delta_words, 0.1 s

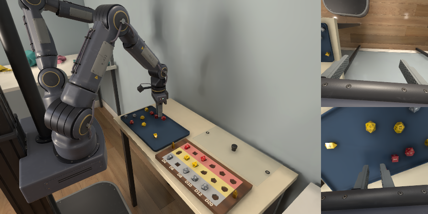R -18 516 848, 0 100 0, -29 1 96, 24. L -313 324 1130, 0 100 0, -53 0 85, 110. Base. Camera 1363, -1 49 87, 100 2 0

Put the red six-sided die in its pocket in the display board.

R left 13 down 7 away 38 cw 1 B500500500
